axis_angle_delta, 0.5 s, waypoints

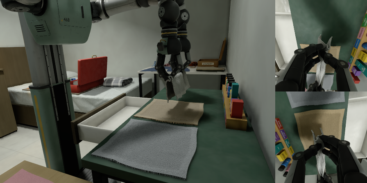R 636 -65 1000, 0 0 -100, -100 3 0, 4, tips 0 -7 142, 23 8 144, 0 14 146, -23 8 145. L 644 106 1001, -1 -1 -100, 100 -4 -1, 3, tips 0 6 143, 23 -4 144, 0 -14 148, -23 -7 146. Base. Camera 802 -735 1121, -40 88 -25, 91 40 -5

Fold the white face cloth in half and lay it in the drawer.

right position: -6.7 -0.3 0.1; rotation: -0.83 -0.23 0.51 0.2; gripper: 0.0; thumb: 0.0 0.9 -0.4; index: 0.0 -0.2 -0.1; middle: 0.0 -0.8 -0.3; ring: 0.0 -0.3 -0.1
left position: -6.7 -0.1 0.0; rotation: -0.19 0.92 -0.35 0.2; gripper: 0.0; thumb: 0.0 -1.1 -0.5; index: 0.0 0.0 -0.1; middle: 0.0 1.2 -0.4; ring: 0.0 0.6 -0.2
base: 0.0 0.0 0.0
